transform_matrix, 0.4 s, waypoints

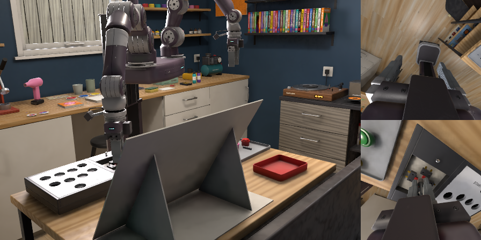R 192 -647 878, 0 0 -100, 27 -96 0, 17. L 379 190 1087, 0 0 -100, 0 -100 0, 94. Base. Camera 737 -1547 1263, -34 91 -25, 94 34 -3
right matrix: 0.963 0.270 0.004 0.192 0.270 -0.963 -0.001 -0.647 0.004 0.002 -1.000 0.878; gripper: 0.017
left matrix: 1.000 0.000 -0.001 0.379 0.000 -1.000 0.002 0.190 -0.001 -0.002 -1.000 1.087; gripper: 0.094
base: 0.000 0.000 0.000

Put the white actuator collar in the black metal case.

right matrix: 0.963 0.270 0.005 0.192 0.270 -0.963 -0.005 -0.648 0.003 0.006 -1.000 0.872; gripper: 0.032
